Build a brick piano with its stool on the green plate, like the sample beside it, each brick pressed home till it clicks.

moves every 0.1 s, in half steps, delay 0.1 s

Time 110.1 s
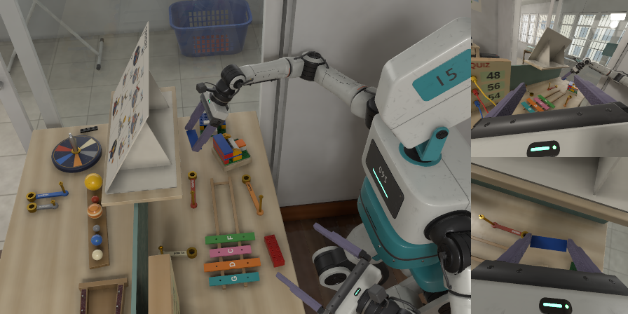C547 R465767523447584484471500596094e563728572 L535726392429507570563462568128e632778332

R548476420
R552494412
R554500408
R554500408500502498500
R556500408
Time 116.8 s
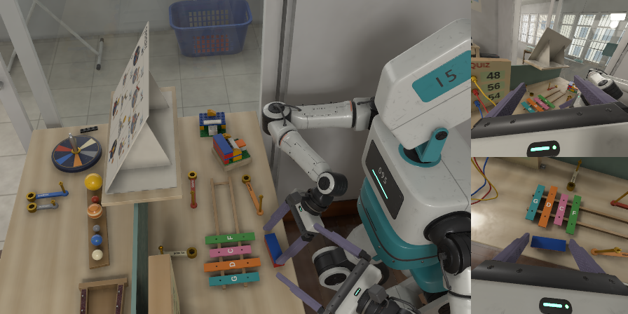C547 R527783431447584486474500596104e531732509 L535727392429507570563462568128e631779332

R494500500500502500460
R494500498
R494500498500500500460
R494502498500500500467
R494502498
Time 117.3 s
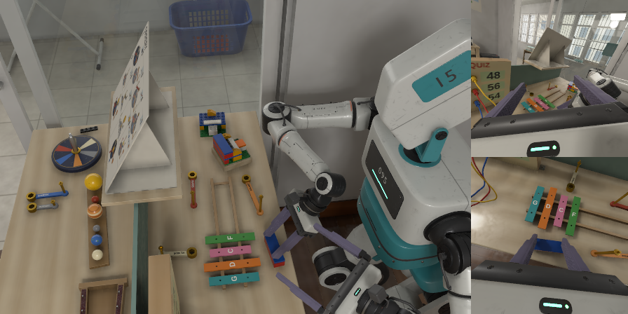C547 R525783431447584486474500597050e531732509 L535727392429507570563462568128e631779332

R496504498
R496506498
R498518500500498498500
R504528502e502508504
R506536504502500496500
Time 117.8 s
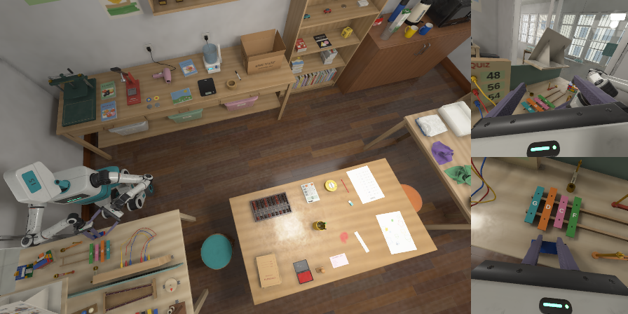C570 R215916232521584449407501462037e135864230 L251858248440507421425462554128e299910351

R495542507
R495542507
hold
R495542507509500505500
hold
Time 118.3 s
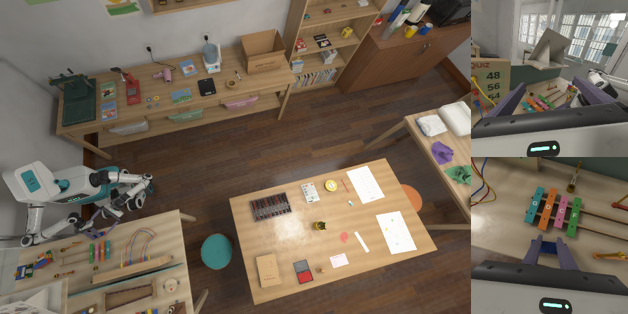C570 R215917232521583448407500462037e135864230 L251858249440507421425462554128e299910351

hold
R498528504508500503500
R498512502506500503500
R498502500504500502500
R498492502
R494490513
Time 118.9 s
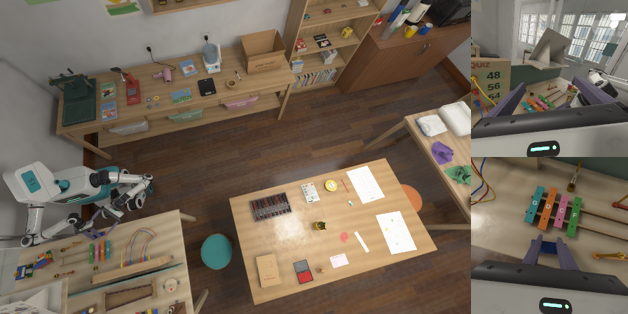C570 R214916232520584449407500462037e135864230 L252858248440507421425462554128e299910351

R491496525
R491514521
R495528511502500500500
R497534508504500502500
R495544509507500505500
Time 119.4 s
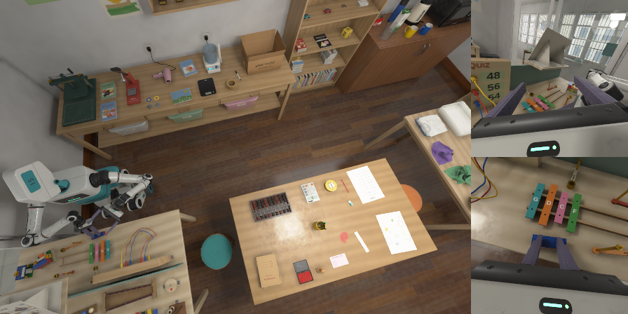C570 R213917236521583449407500462037e136865230 L251858248440507421425462554128e299910351

R495542507
hold
hold
R498526504506500503500
R500512502
R500500500504500502500
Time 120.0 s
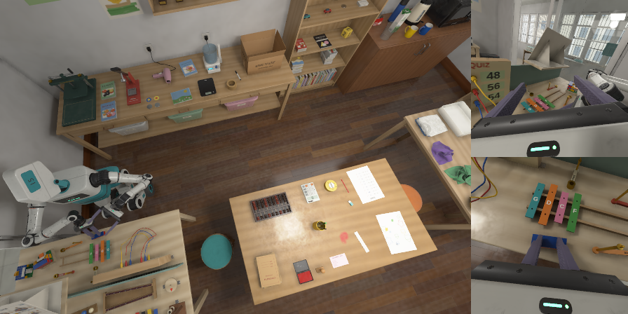C570 R213917236521583448407500462037e136865230 L251858248440507421425462554128e299910351

R498490500e496484498 L501500496500500500490
R495476495502502500500e494464497 L500506486502496496500
R489466493502506500540e492454497 L500514470505492493500
R475450487500510500540 L499526443510488487500
R462434479500514500540e469420502 L496536421516484484500e546444451
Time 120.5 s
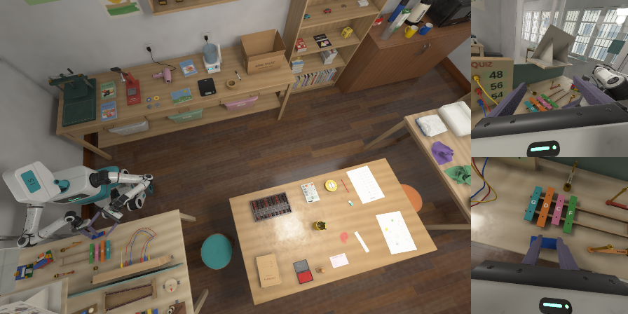C570 R210909234519584448406500466037e134856229 L251861241444514418420465548118e303904348

R447434471502520500540e455400506 L489544410519478480500e542446421
R436440466502524500540e446428509 L485546407521476478500e520464392
R425462458502530500540e438454510 L473548414525474479500e491480366
R413482453502534500539e430468511 L457552422527472479500
R408494450500536500500e430486511 L445554441531470480500
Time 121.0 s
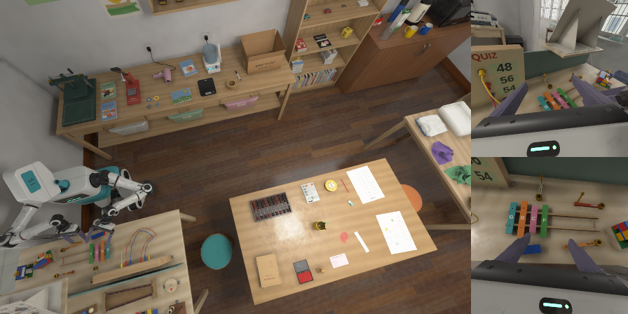C570 R192896224506584447400501490118e118838232 L245874217468540414406474522118e305896317

R404498450500536500500e430498513 L434556463535468480500
R404500450502538500500e432502516 L427558491536468482500
R404502450502538500500e433490522 L425558517538468485500e422446381
R404500450500538500500e436490524 L430558542540468487500e432424403
R403500452500538500500e441502523 L436554560540468489500e434424419
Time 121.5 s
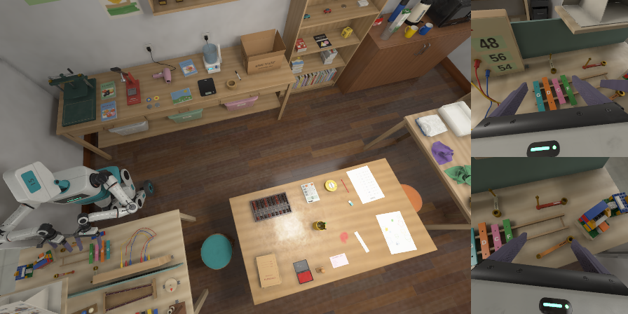C570 R165896210487585449403501526118e099837237 L226890217501571429402488486118e285884283

R403500453500536500500 L440554573537472493500e443422438
R405500452500536500500 L448554576535474496500e457414454
R405500452500538500500 L464556564528478500500e469432472
R405500452502538502500 L476560545520486501500e485466488
R405498452502536502500 L487554525512494502500e498484498
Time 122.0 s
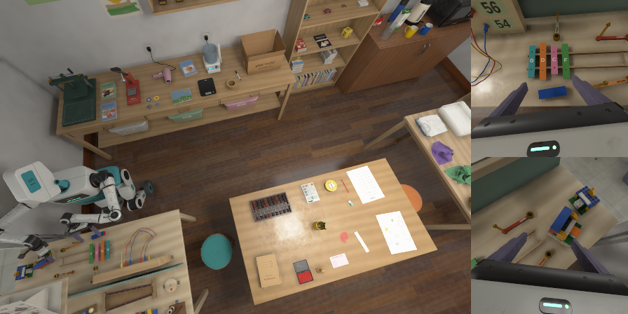C570 R138896197471586458418501558118e085840243 L214905234519586453407500463118e274866272

R405500454500536500500 L495540509e504484501
R405502454500538500500 L498522502e504490501
R407500454500538500500
R407498454500536500500e487504506
R407500454500536500500e494496503
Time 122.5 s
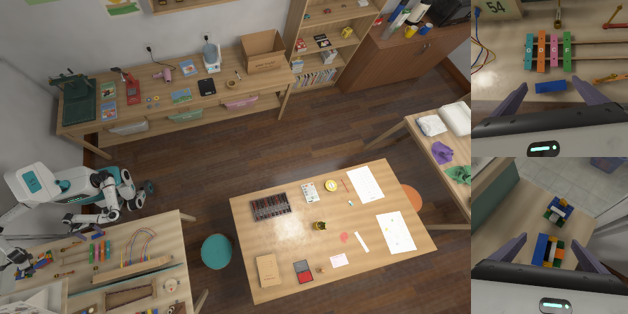C570 R112896185459586472444500583118e079844247 L213910235519587455407500462118e275863272

R409506454500536502500 L500502500
R411512454498536502500
R416520459498534500500
R428524463498528500500
R447522471500520500500
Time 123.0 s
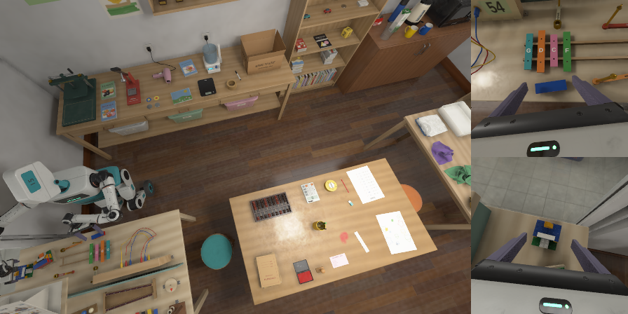C570 R089900173452587487474500596118e080846245 L213910235518587455407500462118e275863272

R468516480500514502500
R487508490498506502500
hold
R500500500
hold
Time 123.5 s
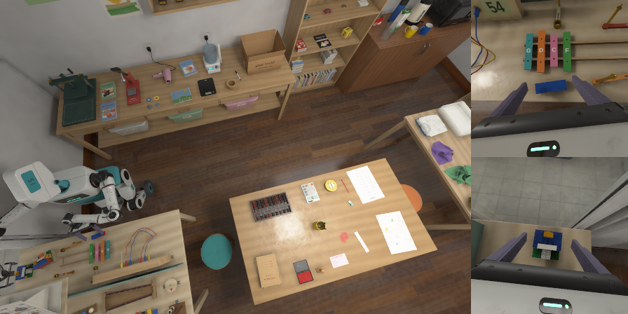C570 R084902171451586490480500598118e082846244 L213910235518587455407500462118e275863272

hold
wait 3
L500518500e500498500
Re500498500 L498538500502498500500e504492501
L500550500e502482500
Re500494500 L500552502e504492501
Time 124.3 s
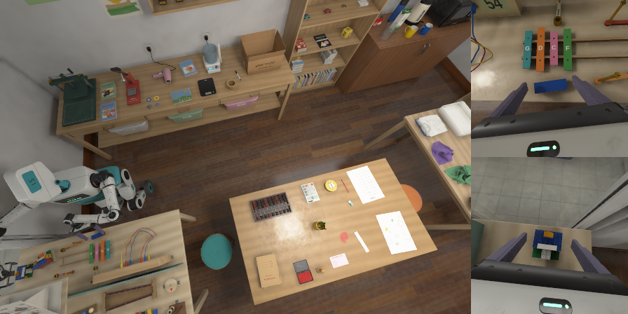C570 R084902171451586490480500598118e082847244 L213914235519588455408500462118e275863272

L500540502e504510502
L500520500e504508502
L500510500
hold
L498498500500500500460
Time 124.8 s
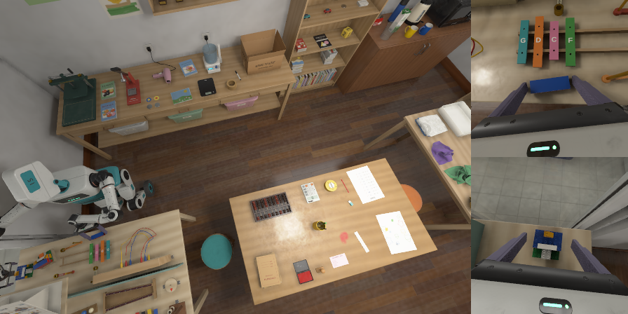C570 R084902171451586490480500598118e082846244 L213923235519588456408500462118e275863272

R500498500 L500498500500500500460
L500500500500500500460
hold
L500500500500500500460
L500500500500500500460
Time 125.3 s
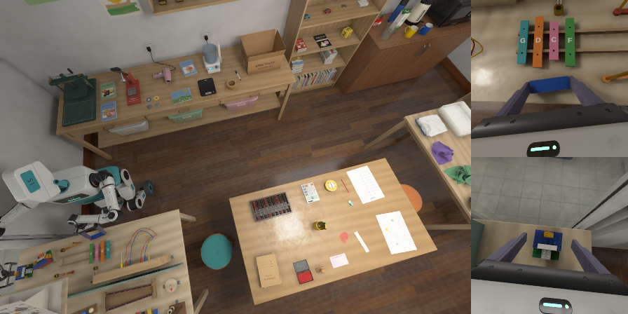C570 R084902171451586489480500598118e082845244 L213923235519588456408500461095e275863272

L500500500500500500490
L500500500500500500490
L500500500500500500490
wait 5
R500520500
R500542500
R498564500
R500576500
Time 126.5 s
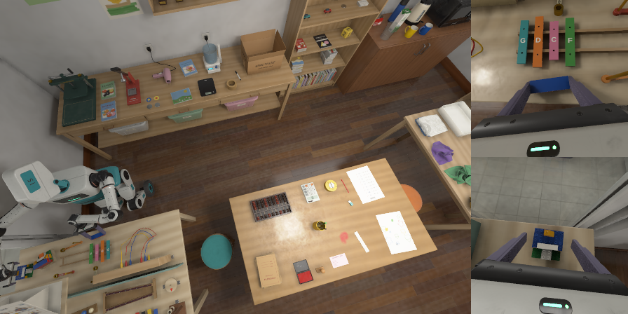C570 R084910171451586490480500598118e081849244 L213923235519588456408500462095e275863272

R500572500
R500556500
R500536500
R500520500
hold
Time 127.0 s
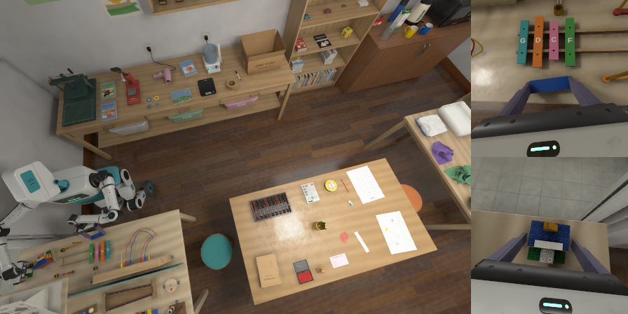C570 R084923171451586490480500598118e082853243 L213923235519588456408500462095e275863272

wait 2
R500504500500500498460
R500504500500500498460
R500504500500500500460
hold
R500504500500500500460
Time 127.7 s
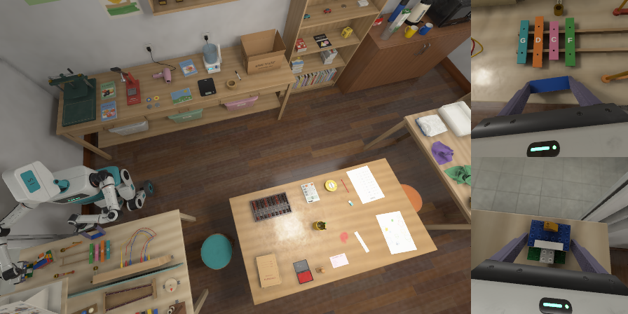C570 R084923171451586490480500598095e082853243 L213923235519588456408500461095e275863272

R500504500500500500490
R500504500500500500490
R500504500500500500490
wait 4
R500488500 L500484500
R500468500 L500464498498500500500
R500436500e498488502 L505438491494500497500e502438500
R506416501500498500500e497472506 L512420481493498495500e499406504
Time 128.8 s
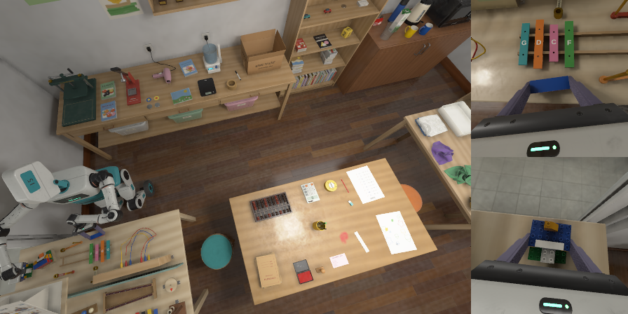C570 R084919171451586490480500598095e081852244 L213918235519587455408500462095e276856272

R520410504500490500500 L520408468487496494500e502402512
R537416509500480500500 L528406457481496492500
R561434514500468500500 L538416442473494487500
R583450516502460500500 L543424429466492484500
R596462518502454500500 L550434420460492481500
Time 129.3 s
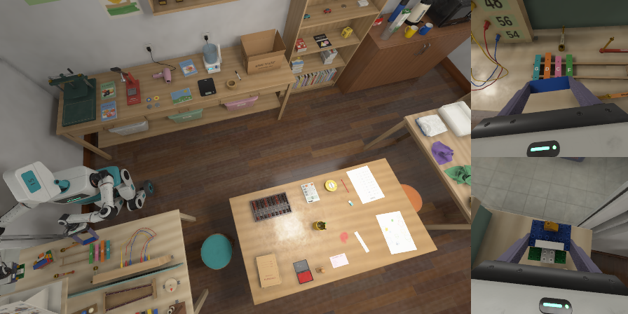C570 R095898173454586480461501592095e080844246 L221894223528576441409501458095e276838275

R602472521500450500500 L555440414458492479500
R604476521500448500500e506480501 L553442416460492479500
R604478521502446500500 L546448425462492481500
R606478523502446498500 L535460444471494486500
R608478524500448498500 L523476465481498490500
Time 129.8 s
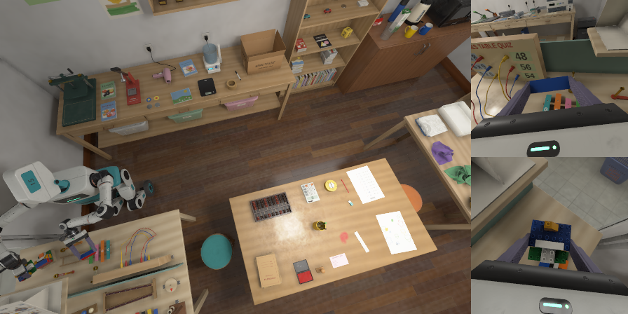C570 R123890179468586461422500563095e082840245 L234878202545544422413500450095e275835276

R608478524500448498500 L510488483491500495500
R608478524500448500500
R608478526500448500500
R608478526500448500500e530482488
R604478525500450498500e530482490
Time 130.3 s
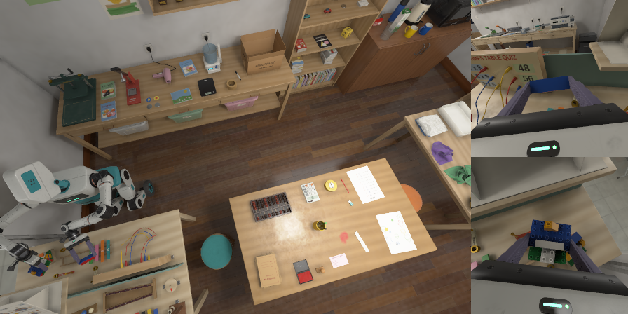C570 R153884186491586450402499518095e089837242 L236876198546538420413500450095e275834276

R594480524500454498500e530486490
R570486519502466500500
R545490512500478500500
R522496505500490498500
hold
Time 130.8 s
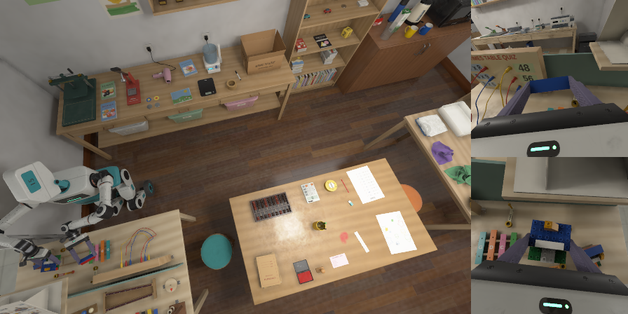C570 R172880190506586450401499486095e095834240 L236876198546538420413500450095e275834276

hold
R500500500500500500500
hold
B499500501
B499500504
B499500507
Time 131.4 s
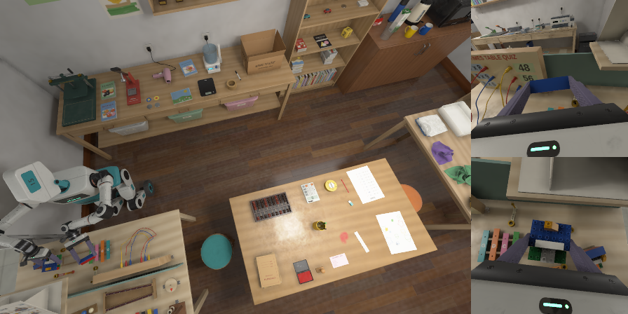C570 R173880191508587451401500485095e095834240 L237876199547538420414500450095e275834276

B499500509
B499500511
B499500513
B499500514
B499500515
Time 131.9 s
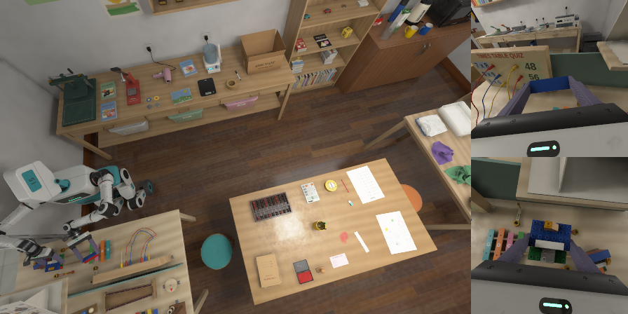C570 R179880191510587451402500480095e100834236 L243876202550538422416500446095e277834281

B498500516
B498500517
B498500516
B499500516
B499500515
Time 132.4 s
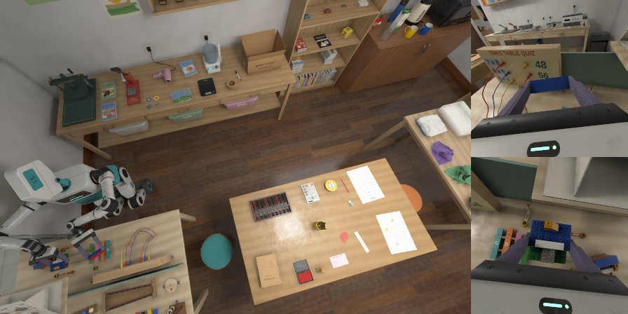C570 R188880192513587452403500474095e106834232 L251876207555538426420500441095e280834288

B499500513
B499500511
B499500509
B499500506
B499500504
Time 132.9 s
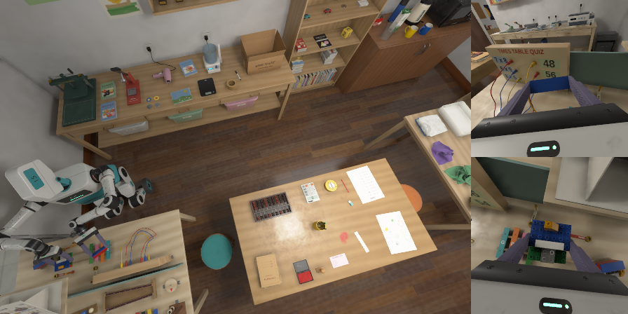C570 R194880193515587452404500470095e110834230 L256876210558538428422500438095e282834293

hold
B500500502
B500500504
B500500506
B499500509
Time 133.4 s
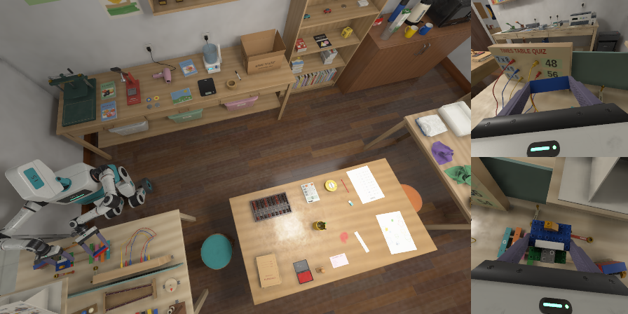C570 R195880193515587452405500469095e111834229 L257876211559538428423500437095e282834294

B499500511
B499500513
B499500515
B498500516
B498500516
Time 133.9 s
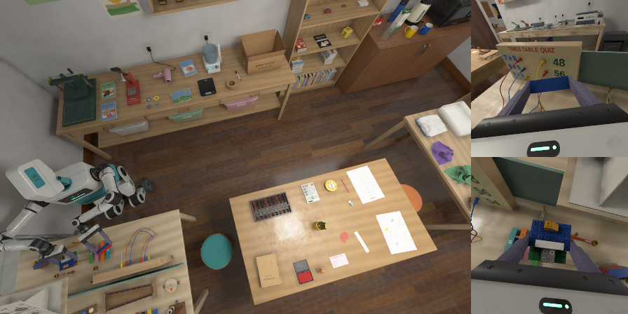C570 R203880195518587453407500464095e117834226 L263876216562538432426500433095e284834300

B498500516
B499500516
B499500516
B499500515
B498500513
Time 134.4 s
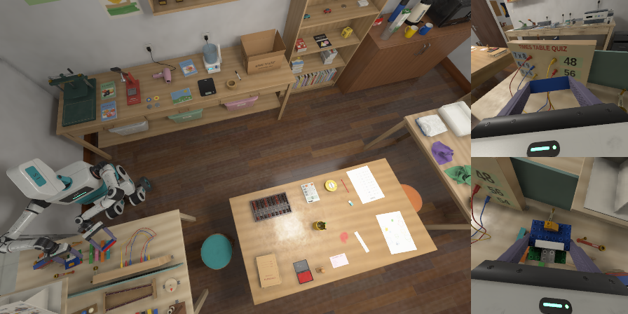C570 R210880197520587454409500459095e122834224 L270876222566538435430500429095e286834306

B499500511
B499500509
B499500506
B499500503
hold
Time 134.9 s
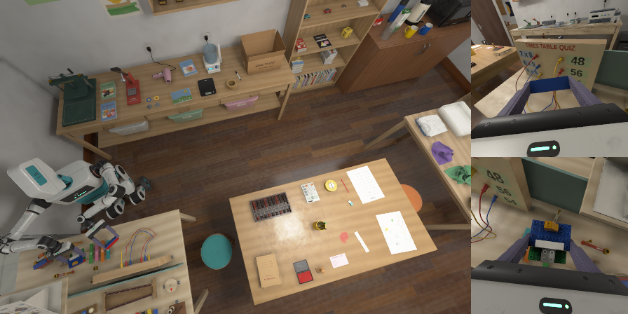C570 R215880199522587455410500456095e126834222 L273876226568538438433500426095e287834311

B500500502
B500500505
B500500507
B499500509
B499500511
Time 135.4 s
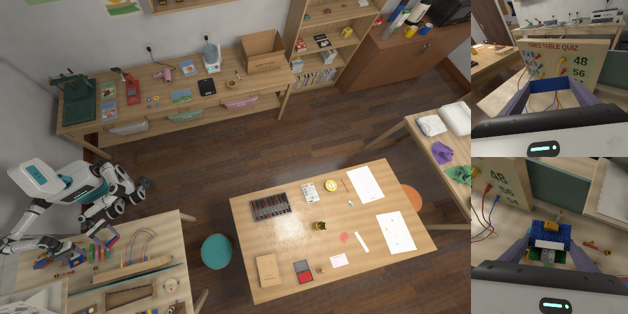C570 R218880200523587456411500454095e128834221 L276876228570538439434500425095e287834313

B499500513
B499500515
B498500516
B498500517
B498500516
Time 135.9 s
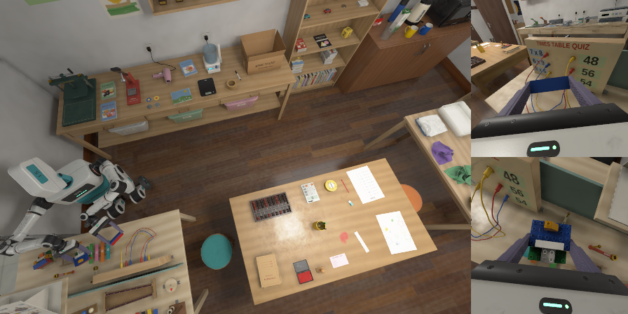C570 R225880203525587457414500449095e135834219 L281876234573538443438500421095e288834320

B499500516
B499500515
B499500514
B498500513
B499500511
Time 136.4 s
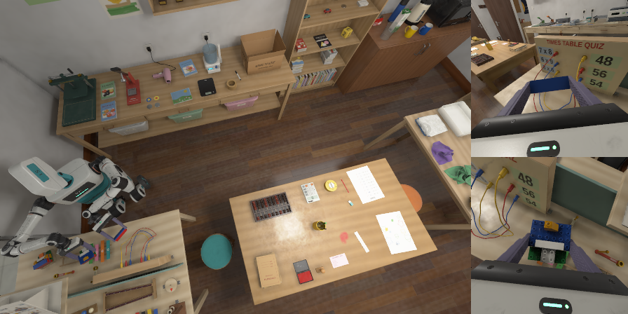C570 R232880206528587458417500445095e140834218 L286876240576538447443500418095e289835326

B499500509
B499500506
B500500503
hold
B500500502
